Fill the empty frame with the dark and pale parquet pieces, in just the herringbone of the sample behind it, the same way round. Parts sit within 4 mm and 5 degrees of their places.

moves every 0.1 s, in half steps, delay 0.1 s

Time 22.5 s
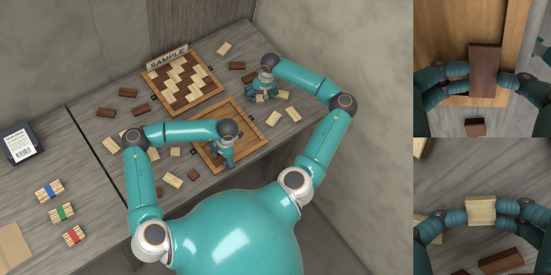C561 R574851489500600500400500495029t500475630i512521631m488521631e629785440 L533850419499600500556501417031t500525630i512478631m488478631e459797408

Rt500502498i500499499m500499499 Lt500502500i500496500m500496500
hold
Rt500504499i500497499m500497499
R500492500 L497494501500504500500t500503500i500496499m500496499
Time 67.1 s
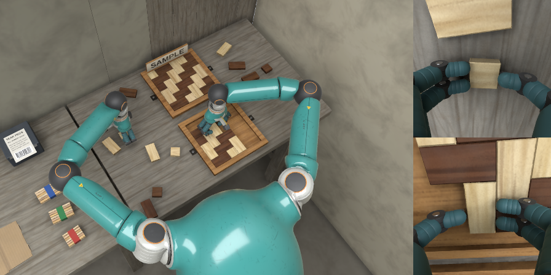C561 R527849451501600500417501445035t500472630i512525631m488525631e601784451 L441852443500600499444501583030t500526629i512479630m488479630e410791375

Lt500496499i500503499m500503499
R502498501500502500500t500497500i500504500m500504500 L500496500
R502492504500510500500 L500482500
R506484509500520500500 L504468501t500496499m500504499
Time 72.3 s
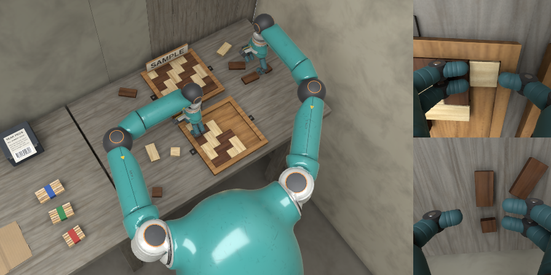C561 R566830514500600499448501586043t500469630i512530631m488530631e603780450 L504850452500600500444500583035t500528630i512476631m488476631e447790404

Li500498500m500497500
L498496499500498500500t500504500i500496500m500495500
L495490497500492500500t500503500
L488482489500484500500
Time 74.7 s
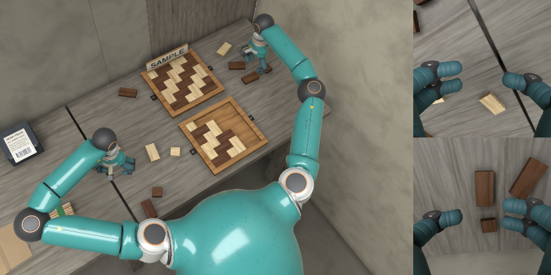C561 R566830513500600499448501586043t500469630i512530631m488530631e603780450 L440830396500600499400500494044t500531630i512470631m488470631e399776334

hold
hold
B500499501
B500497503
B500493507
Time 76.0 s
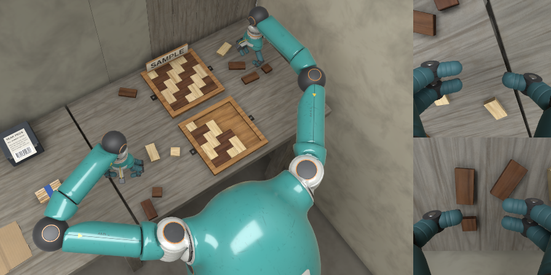C561 R561830524501600499439501579043t500469630i512530631m488530631e605780467 L449830393500600499402499482044t500531630i512470631m488470631e417776326

B504464533
B504463534
B504462534
B504462534
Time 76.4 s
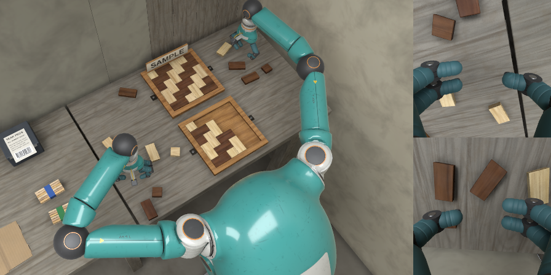C561 R554830534501600499430501572043t500469630i512530631m488530631e604780480 L458830391500600499404499471044t500531630i512470631m488470631e432776321

B504463533
B503465532
B503467530
L498500499 B503469528
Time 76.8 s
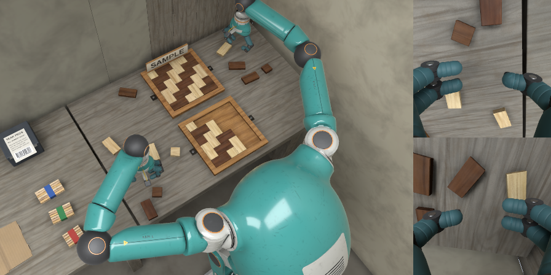C561 R549830541501600499424501565043t500469630i512530631m488530631e603780493 L465830390500600499407499463044t500531630i512470631m488470631e447776318

B503471526
B502474523
B502478520
B502482517
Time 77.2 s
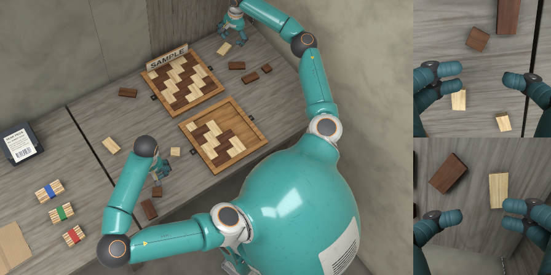C561 R544830547501600499420501560043t500469630i512530631m488530631e601780503 L472830390500600499410499456044t500531630i512470631m488470631e458776317

B501486513
B500490509
B500494505
hold
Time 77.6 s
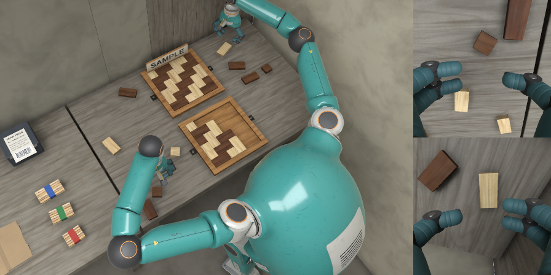C561 R541830549501600499418501557043t500469630i512530631m488530631e600780507 L475830390500600499412499453044t500531630i512470631m488470631e463776317

hold
hold
hold
hold
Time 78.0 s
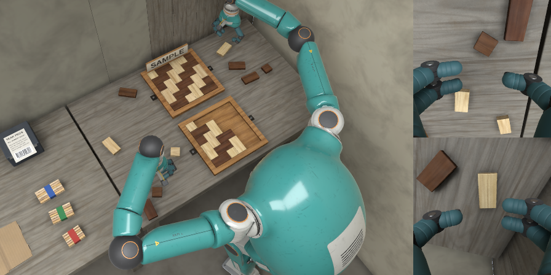C561 R541830549501600499418501557043t500469630i512530631m488530631e600780507 L474830390500600499412499453044t500531630i512470631m488470631e463776317

R499512502 L497512491
R498526503 L492528476
R498538503 L487544458
R497544505500502500500 L483554443
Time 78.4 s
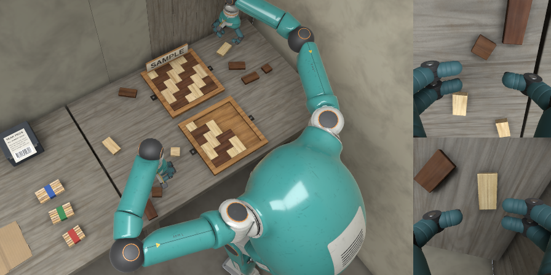C561 R540834550501600499418501557043t500469630i512530631m488530631e600783507 L473834386500600499412499453044t500531630i512470631m488470631e465777311

R497548508 L481556435
R496546509502502501500 L481550435
R497536508 L487532448
R498524503 L490516464503498499500
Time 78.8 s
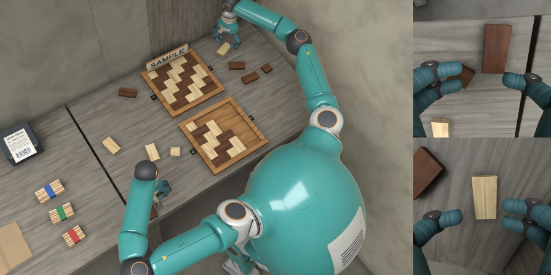C561 R540844551501600500418501558043t500469630i512530631m488530631e599787508 L470845371500600499412500453044t500531630i512470631m488470631e473776298

R499512502 L494506484
L499502494500500500500
hold
hold
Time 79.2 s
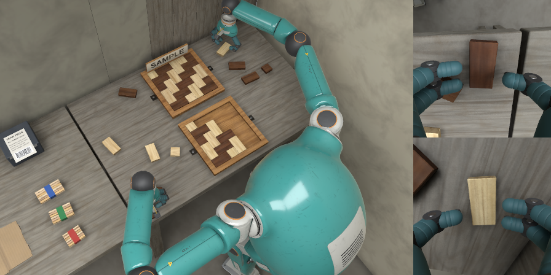C561 R539846552501600500418501558043t500469630i512530631m488530631e599788508 L469846369500600500412500453044t500531630i512470631m488470631e475775296

L499510502
L499520502t500497500i500503500m500503500
L499524502t500495499i500502499m500502499
L500522500t500494500i500503500m500503500
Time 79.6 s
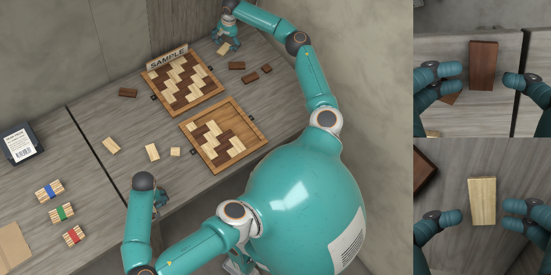C561 R540846552501600500418501558043t500469630i512530631m488530631e599788508 L469849369500600499412500453042t500530629i512471631m488471631e475776297

L500516500t500495500i500505500m500505500
L500508500m500505500
L500504500i500505500m500505500
Lt500498500i500505500m500505500
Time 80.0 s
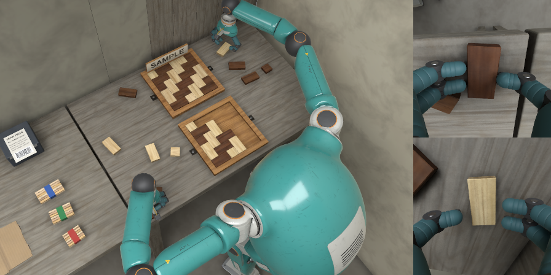C561 R540846552501600500418501558043t500469630i512530631m488530631e599788508 L469852369500600500412500453032t500524629i512476631m488476631e474776297

Lt500501500i500505500m500505500
Li500501500m500501500
Lt500499499i500501499m500501499
Lt500497499
Lt500496499i500503499m500503499
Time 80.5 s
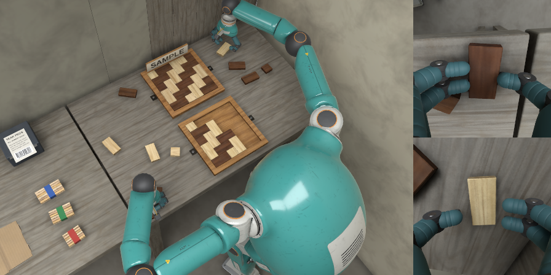C561 R540846552500600500418500558043t500469630i512530631m488530631e599788508 L469852369500600500412500453029t500525629i512478630m488478630e474776297

hold
L500492500
L500478500
L504466508499506502500t500496498i500503499
L513460516498516499500t500495498i500504499m500503499
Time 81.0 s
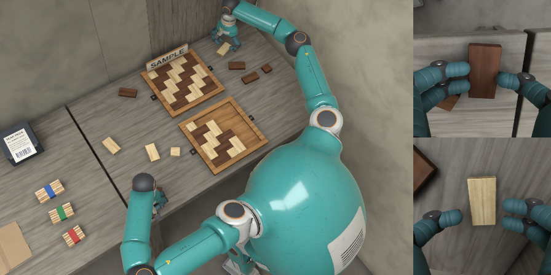C561 R540846552501600500418501558043t500469630i512530631m488530631e599788508 L469848370500600499411500454029t500525629i512479631m488479631e474776297

L525464531498524499500
L539472546500530500500t500494497i500505498m500505498
L553484562500534500500
L564494574500534500500e448512588
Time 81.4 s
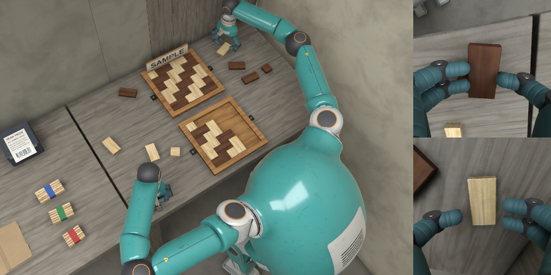C561 R540846552501600500418501558043t500469630i512530631m488530631e599788508 L477841380500600499403500474029t500524629i512479631m488479631e468778306

L570500578500534500500e451510606
L575500579501534498500
L579502572501534498500
L584500566501534498500
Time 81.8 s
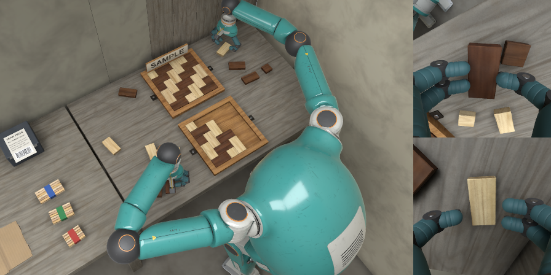C561 R540846552501600500418501558043t500469630i512530631m488530631e599788508 L491842395500600499400500496029t500524629i512479631m488479631e458780331

L590500560501534498500
L593500555500534500500e503500629
L594500553500534500500
L593500555501534498500
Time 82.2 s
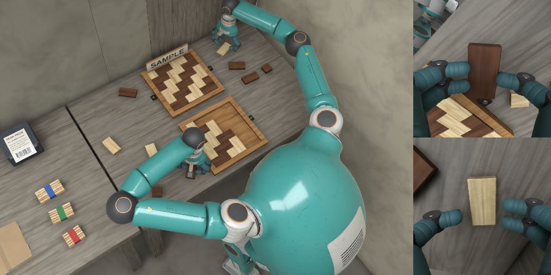C561 R540846552501600500418501558043t500469630i512530631m488530631e599788508 L513842409500600499403500525029t500524629i512479631m488479631e458781359

L593500555501534498500
L591500554501534498500
L591500554499534497500
L593500555499534497500e563498604
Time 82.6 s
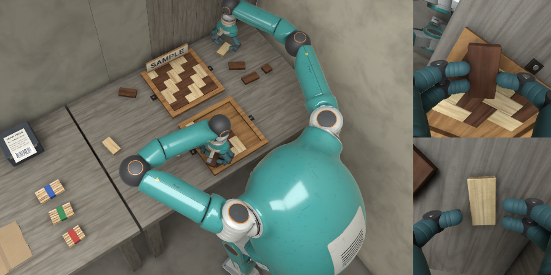C561 R540846552501600500418501558043t500469630i512530631m488530631e599788508 L531842420500600499411501546029t500524629i512479631m488479631e468782385

L593502555501534498500e571494595
L593504555503534499500
L585506552503534499500
L574508544501534498500
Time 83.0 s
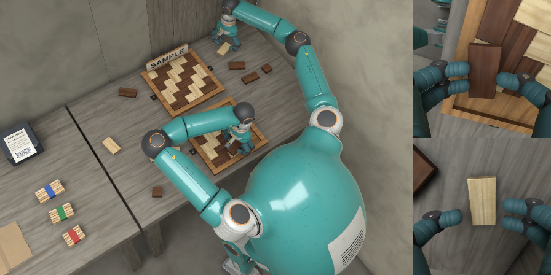C561 R540846552501600500418501558043t500469630i512530631m488530631e599788508 L551842432500600499426501567029t500524629i512479631m488479631e484782405

L557510533500532500500
L539512524500526500500
L522510514501516498500
hold
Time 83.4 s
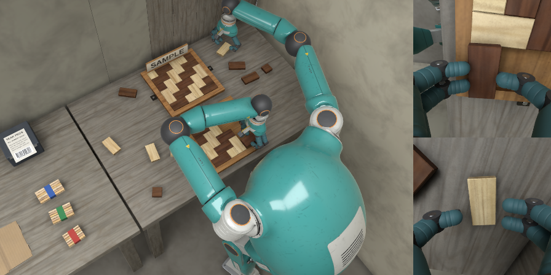C561 R540846552501600500418501558043t500469630i512530631m488530631e599788508 L562845439500600498443502582029t500524629i512479631m488479631e493784412

hold
hold
hold
L500504500504502498500
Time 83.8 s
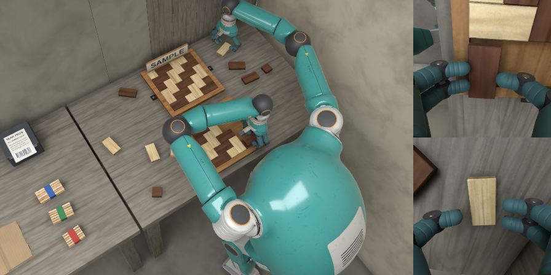C561 R539846552500600500418500558043t500469630i512530631m488530631e599788508 L562845439501600499443502582029t500524629i512479631m488479631e492784412

L497508501506502494500
L496510499
L496510499501500498500
L497506498
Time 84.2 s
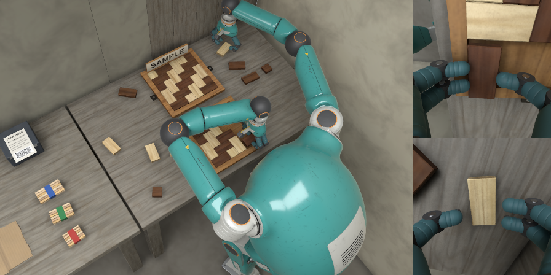C561 R539846552501600500418501558043t500469630i512530631m488530631e599788508 L562847439503600501444501583029t500524629i512479631m488479631e490786411

L497502498
L497500498
L498500499499500502500
R499510502500502500500 L500502500497500505500
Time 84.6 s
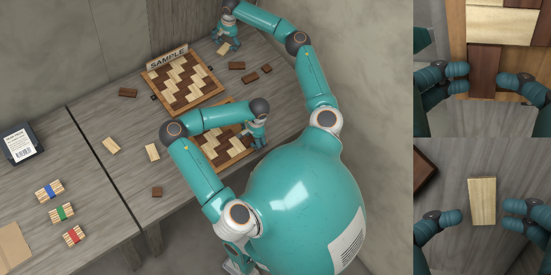C561 R540846552500600500418501558043t500469630i512530631m488530631e599788508 L561847439503600501444501583029t500524629i512479631m488479631e490786410

R499522502t500503500i500499500m500499500 L502504501497500505500
R500526500t500505499i500498499m500498499 L503510499498500503500
R498520499t500506500i500496500m500496500 L502514497
R500514500i500495500m500495500 L502510497
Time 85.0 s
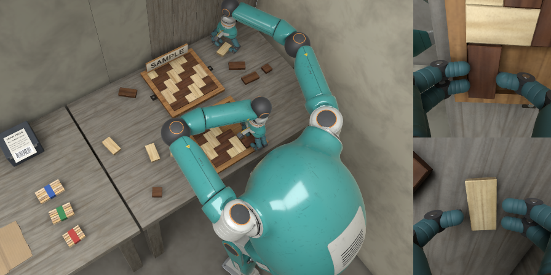C561 R539850552501600500419501558039t500472629i512529631m488529631e599790508 L562849438500600499444501583029t500524629i512479631m488479631e492787412

R500510500t500503500i500495500m500495500 L502504497t500495498i500504498m500503499
Ri500495500m500495500 L501502498t500498500i500501500m500501500
Ri500495500m500495500 Lt500501500i500499500m500499500
Rt500497500i500498500m500499500 Lt500502500i500497500m500497500
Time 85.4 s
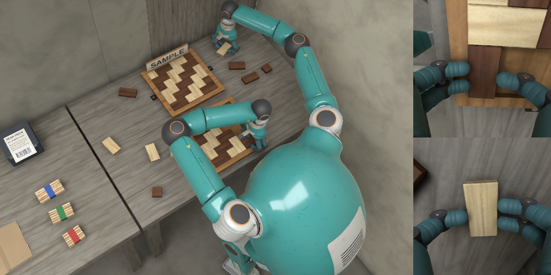C561 R539852552500600500419500558030t500476630i512523631m488523631e599791508 L562850438500600500444501583029t500524630i512479631m488479631e492787412

Rt500499499i500499499m500499499 Lt500504500i500496500m500496500
Rt500502499i500499499m500499499 Li500495500m500495500
Rt500504499i500497499m500497499 Lt500502500m500497500
R500498500 Lt500502500i500497500m500497500
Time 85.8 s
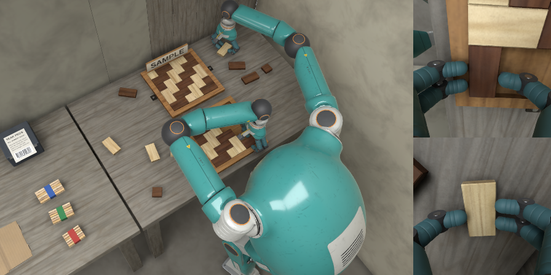C561 R539852552501600500419501558029t500475629i512522630m488522630e599791508 L562850438500600500444501583037t500528630i512474631m488474631e492787412

R500484500m500497499 L496492499500504500500t500503500i500496500m500496500
R499470497t500504499i500497499m500497499 L491484496500506500500
R502460487500492500500t500504498i500496499m500496499e510472499 L476478486500510500500
R503460471501482498500t500505498 L459476475500512500500
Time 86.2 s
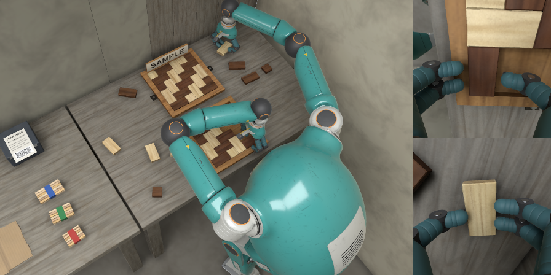C561 R539847551500600500418500558028t500476630i512521630m488521630e600788508 L560848437500600500447501585043t500530630i512471631m488471631e489785410

R504466450500474500500t500506498i500495499m500495499 L438482463500514500500
R508478431498470499500 L423488456500514500500
R510488413498470499500 L417494452500514500500
R509496400500470500500 L417498452500514500500
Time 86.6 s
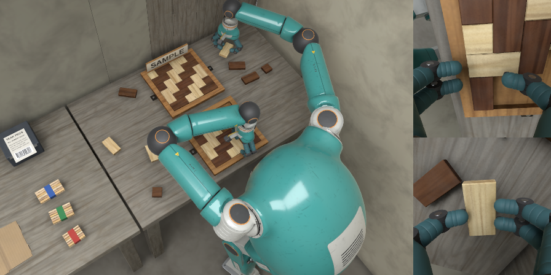C561 R541841539501600500409501541028t500476630i512521631m488521631e610783509 L546844429501600500456500590044t500531630i512470631m488470631e475785397

R511500394498468499500 L417500452499514502500
R511500394497468501500 L417500452499514502500e443500409
R511502394497470501500 L415502451499514502500e447498400
R512500392498470499500e514488497 L414502452499514502500
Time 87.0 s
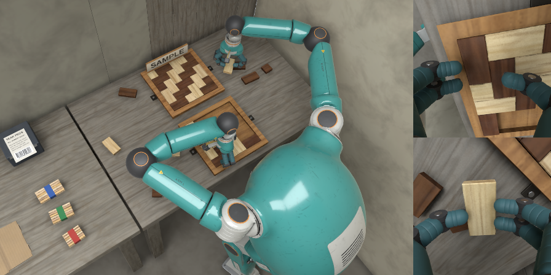C561 R543841516501600501402500518028t500476630i512521631m488521631e617782509 L528844418501600500466500594044t500531630i512470631m488470631e462786376

R512500392498468499500e507488497 L416500453499514502500
R511498394497468501500e501492498 L417498452500514500500
R511500394498470499500e493496500 L417500452498514499500
R509500393498470499500e479492498 L417500452499514502500
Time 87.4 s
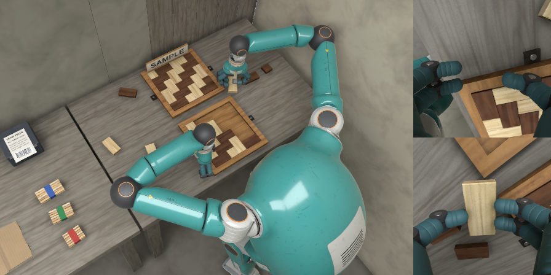C561 R546841493501600500400501495028t500476630i512521631m488521631e618780508 L510844407501600500476500597044t500531630i512470631m488470631e456786351

R509500393498468499500 L417500452499514502500
R511500394498468499500 L417500452499514502500
R511502394498470499500 L417502452500514500500
R511504397497470501500 L420504451500514500500
